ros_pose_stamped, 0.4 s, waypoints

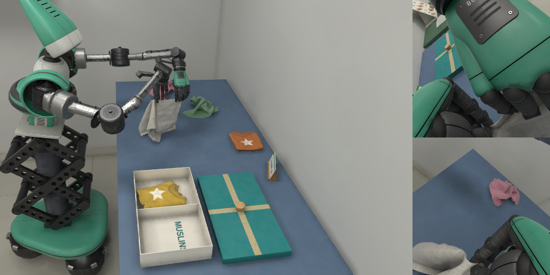R 518 -34 202, 0 0 -100, -3 100 0, 0, tips 15 39 123, 21 49 125, 5 50 126, -12 48 122, -28 49 109. L 619 -31 202, -1 0 -100, -4 100 0, 0, tips 15 -39 124, 22 -50 125, 4 -47 126, -13 -47 122, -28 -49 109. Base. Camera 384 -1653 990, 20 83 -52, 98 -20 7
right_pose: {position: {x: 0.5182, y: -0.0339, z: 0.2024}, orientation: {x: -0.017, y: 1.000, z: 0.001, w: 0.000}}
right_gripper: {position: 0.0000}
right_thumb: {thumb_x: 0.0147, thumb_y: 0.0389, thumb_z: 0.1234}
right_index: {index_x: 0.0208, index_y: 0.0495, index_z: 0.1254}
right_middle: {middle_x: 0.0055, middle_y: 0.0496, middle_z: 0.1259}
right_ring: {ring_x: -0.0125, ring_y: 0.0478, ring_z: 0.1220}
right_little: {little_x: -0.0278, little_y: 0.0491, little_z: 0.1094}
left_pose: {position: {x: 0.6188, y: -0.0313, z: 0.2018}, orientation: {x: 0.018, y: -1.000, z: 0.002, w: 0.007}}
left_gripper: {position: 0.0000}
left_thumb: {thumb_x: 0.0145, thumb_y: -0.0392, thumb_z: 0.1245}
left_index: {index_x: 0.0215, index_y: -0.0497, index_z: 0.1254}
left_middle: {middle_x: 0.0042, middle_y: -0.0474, middle_z: 0.1256}
left_ring: {ring_x: -0.0127, ring_y: -0.0467, ring_z: 0.1216}
left_little: {little_x: -0.0276, little_y: -0.0486, little_z: 0.1093}
base: {forward: 0.0000, left: 0.0000, turn_left: 0.000}

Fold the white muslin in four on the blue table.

right_pose: {position: {x: 0.5172, y: -0.0333, z: 0.2153}, orientation: {x: -0.015, y: 1.000, z: 0.000, w: -0.004}}
right_thumb: {thumb_x: 0.0203, thumb_y: 0.0767, thumb_z: 0.1015}
right_index: {index_x: 0.0186, index_y: 0.0261, index_z: 0.1135}
right_middle: {middle_x: 0.0050, middle_y: 0.0368, middle_z: 0.1184}
right_ring: {ring_x: -0.0124, ring_y: 0.0478, ring_z: 0.1217}
right_little: {little_x: -0.0277, little_y: 0.0496, little_z: 0.1093}
left_pose: {position: {x: 0.6205, y: -0.0306, z: 0.2150}, orientation: {x: 0.016, y: -1.000, z: 0.002, w: 0.003}}
left_thumb: {thumb_x: 0.0208, thumb_y: -0.0803, thumb_z: 0.1004}
left_index: {index_x: 0.0181, index_y: -0.0252, index_z: 0.1120}
left_middle: {middle_x: 0.0049, middle_y: -0.0351, middle_z: 0.1179}
left_ring: {ring_x: -0.0127, ring_y: -0.0466, ring_z: 0.1217}
left_little: {little_x: -0.0280, little_y: -0.0491, little_z: 0.1092}
base: {forward: -0.0001, left: 0.0001, turn_left: 0.000}
